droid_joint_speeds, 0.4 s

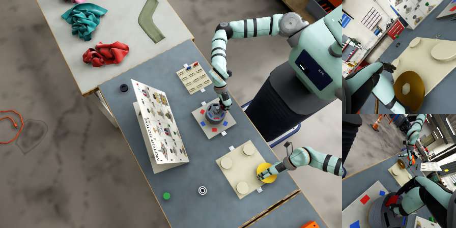R joints 70 51 -47 96 119 -82 -14, 516 -95 135, 11 0 -99, 2 100 0, 12, tips 13 22 104, 13 55 105, 6 37 53. L joints 92 83 -109 125 44 -55 109, 485 280 44, 8 -1 -100, -100 1 -8, 81, tips 13 22 96, 17 -101 97, 3 -102 98. Torso joints 230. Base. Camera 930 186 1279, -14 -31 -94, -86 50 -4

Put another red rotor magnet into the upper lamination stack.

[-0.08, -0.03, -0.01, 0.00, -0.08, 0.05, -0.05, 1.00, 0.003, 0.001, 0.001, 0.000, 0.000, 0.000, 0.000, 0.002, -0.002, 0.00, 0.00, 0.00, 0.00, 0.00, 0.00, 0.00, 0.00, 0.000, 0.000, 0.000, 0.000, 0.000, 0.000, 0.000, 0.000, 0.000, 0.000, 0.000, 0.000, 0.000]
